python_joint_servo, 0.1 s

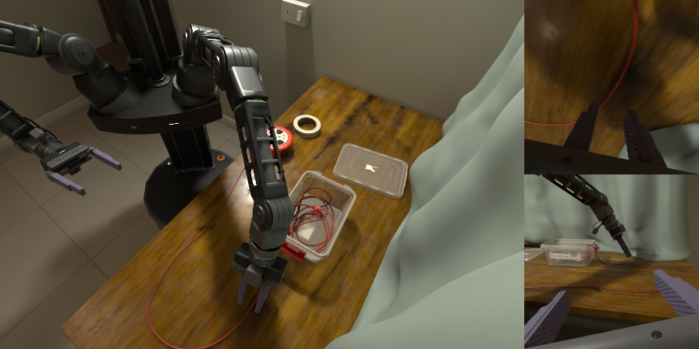R joints 28 33 -15 141 87 75 -19, 410 -127 158, 57 81 -12, 81 -54 23, 110. L joints 10 63 -5 51 11 40 124, 774 256 64, 44 -26 -86, 54 84 2, 34. Torso joints 536. Camera 895 267 742, -59 9 -80, 15 99 0
right.servo_j([0.481, 0.574, -0.254, 2.467, 1.515, 1.311, -0.337])
right.gripper.move(0.110)
left.servo_j([0.178, 1.099, -0.093, 0.897, 0.194, 0.692, 2.162])
left.gripper.move(0.034)
torso.move(0.536)

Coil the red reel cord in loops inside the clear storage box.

right.servo_j([0.481, 0.575, -0.253, 2.466, 1.514, 1.313, -0.338])
left.servo_j([0.253, 1.190, -0.009, 0.849, 0.253, 0.616, 2.068])
